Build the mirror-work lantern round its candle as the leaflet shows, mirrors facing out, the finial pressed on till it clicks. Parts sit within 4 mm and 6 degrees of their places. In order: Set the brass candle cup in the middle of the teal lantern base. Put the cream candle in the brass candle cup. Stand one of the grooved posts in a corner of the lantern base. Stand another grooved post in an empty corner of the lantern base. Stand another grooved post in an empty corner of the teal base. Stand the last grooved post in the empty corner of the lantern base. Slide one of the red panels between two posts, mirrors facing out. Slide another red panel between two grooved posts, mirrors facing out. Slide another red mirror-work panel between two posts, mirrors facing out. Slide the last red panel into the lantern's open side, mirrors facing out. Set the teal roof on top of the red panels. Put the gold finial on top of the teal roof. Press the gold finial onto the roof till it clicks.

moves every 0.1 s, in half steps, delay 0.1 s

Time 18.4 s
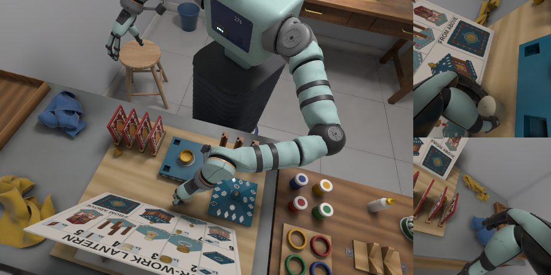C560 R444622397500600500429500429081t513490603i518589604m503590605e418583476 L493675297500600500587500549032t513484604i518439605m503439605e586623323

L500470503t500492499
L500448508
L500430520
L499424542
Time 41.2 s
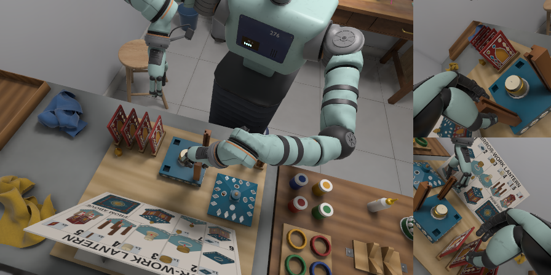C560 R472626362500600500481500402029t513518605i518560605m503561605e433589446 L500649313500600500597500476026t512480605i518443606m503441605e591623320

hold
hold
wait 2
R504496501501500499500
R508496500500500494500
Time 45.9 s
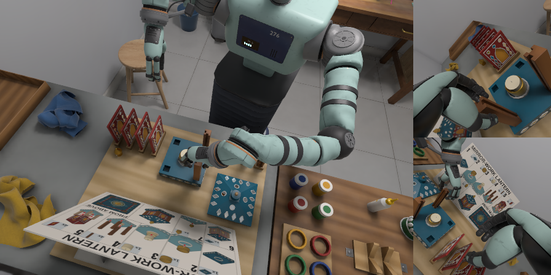C560 R473610362500600500481500402030t513518605i518561605m503561605e435585442 L500648313500600500597500476028t512481605i518440606m503441605e591623320

R550516479500502500500 L506464500
R570524471500504500500 L510456502500498500500t500501500i500499500m500498500
R585528464 L530460499500492500500t500506500i500495500m500494500
R592532460500502500500 L551464495500486500500
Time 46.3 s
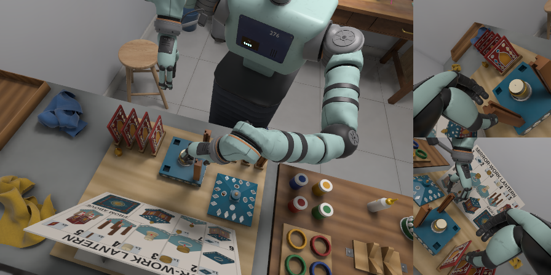C560 R487616355500600500480500402030t513518605i518561605m503561605e438585428 L503640313500600500598500479031t512482605i518439606m503439606e593619319

R597532459500504500500 L571458493500480500500
R595532460 L585450493500476500500
R594534462499502501500e558510407 L591448493500474500500
R592534460500504500500e562516412 L591448493501474501500
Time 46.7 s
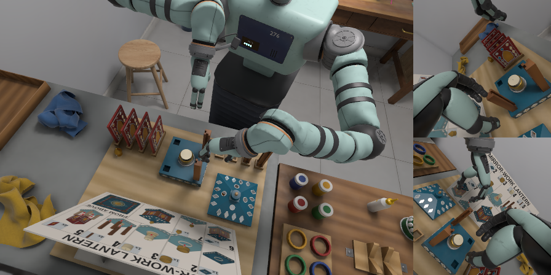C560 R506623347500600501477501403030t513518605i518561605m503561605e450584407 L518632311500600499600500494039t512486605i518435606m503435606e611613317

R592534460499504499500 L588446493501474501500
R592534460 L588448493501474499500
R592534460499502499500 L589446491501474499500
R590534463499504499500 L588446493501474499500
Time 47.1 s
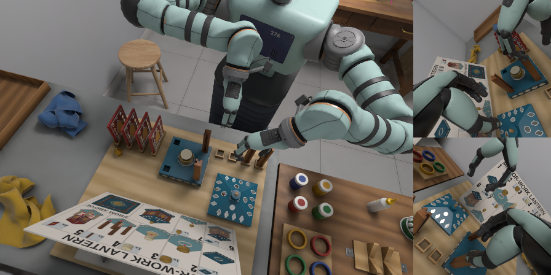C560 R527631338499600501475501403030t513518605i518561605m503561605e467586390 L538621309499600499599501514039t512486605i518435606m503435606e631604320

R581536466 L579450495501478499500
R570536471499502499500 L568458495501480499500
R544530482 L548468498500486497500
R520522492e519530488 L528480500500492497500
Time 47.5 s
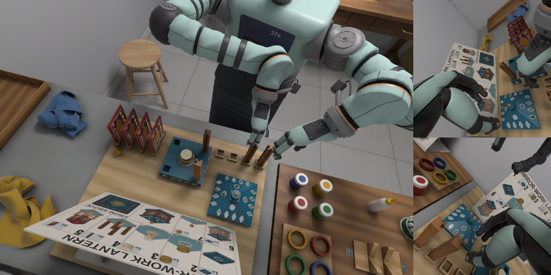C560 R544640330499600501473501404030t513518605i518561605m503561605e482590382 L555611307499600500595501530039t512486605i518435606m503435606e644596326

R504510499 L510488502
R499502501 L500494503500498500500
L500496503
R500496503
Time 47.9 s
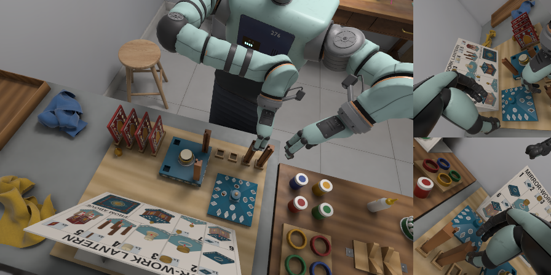C560 R545642329500600501473501404030t513518605i518561605m503561605e483593381 L557610307500600500594500533039t512486605i518435606m503435606e645595327

hold
hold
R496496504
L496496504
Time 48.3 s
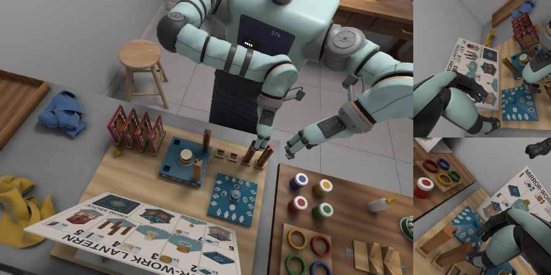C560 R546642329500600501473501404030t513518605i518561605m503561605e482592381 L558610307500600500594500533039t512486605i518435606m503435606e645595327

hold
R499498504
hold
hold
R500504503
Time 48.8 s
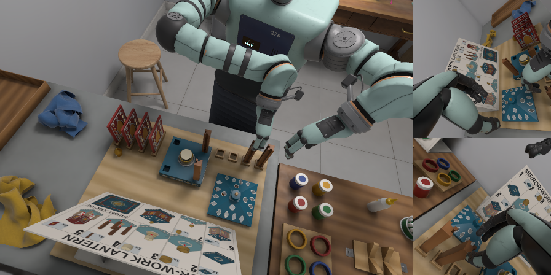C560 R545642330500600501473501404030t513518605i518561605m503561605e482592381 L557610307500600500594500533039t512486605i518435606m503435606e645595327

R500514503t500504500i500497500m500497500
R500526503t500506500i500494500m500495500
R500532503t500506500m500495500
R500528506t500505500i500494500m500495500
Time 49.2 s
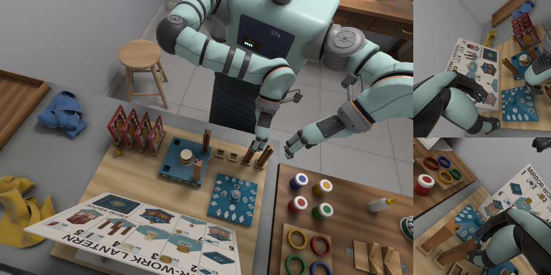C560 R545647330500600501473501404022t513522605i518557606m503558605e482596381 L557610307500600500594500533039t512486605i518435606m503435606e645595327

R500518506t500505500i500494500m500495500
R500508503t500501500i500499500m500495500
Rt500503499i500497499m500499500
Rt500505499
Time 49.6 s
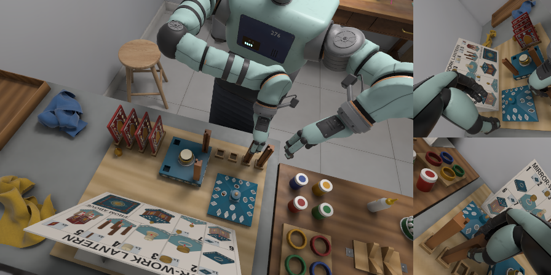C560 R545651330500600501473501404017t513523605i518554606m503553606e482598380 L557610307500600500594500533039t512486605i518435606m503435606e645595327

Rm500501499
Rm500500499
hold
R500494503
